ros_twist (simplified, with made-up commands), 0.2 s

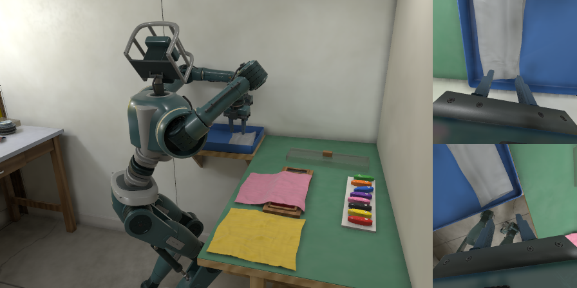R 377 28 126, 9 13 -99, 66 -75 -4, 47. L 496 239 112, -1 0 -100, -68 74 1, 47. Base. Camera -276 -1368 658, 34 87 -36, 93 -38 -3

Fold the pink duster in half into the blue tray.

right_twist: {linear: {x: 0.032, y: -0.063, z: -0.010}, angular: {x: 0.00, y: 0.00, z: 0.09}}
right_gripper: {position: 0.047}
left_twist: {linear: {x: 0.015, y: -0.089, z: -0.009}, angular: {x: 0.00, y: 0.00, z: 0.08}}
left_gripper: {position: 0.047}
cmd_vel: {linear: {x: 0.000, y: 0.000}, angular: {z: 0.00}}
